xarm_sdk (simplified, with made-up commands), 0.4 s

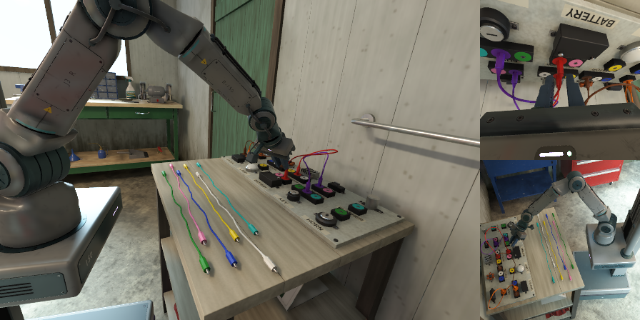R 696 98 90, 54 37 -76, -57 82 -1, 18. Base. Camera 386 -521 318, 24 92 -31, 97 -23 7
arm.set_servo_cartesian([695.7, 97.7, 90.3, -179.5, 40.8, -144.6])
arm.set_gripper_position(142)
base.move(0.0, 0.0, 0.0)

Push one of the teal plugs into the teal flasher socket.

arm.set_servo_cartesian([662.2, 99.6, 118.2, -190.8, 33.2, -160.3])
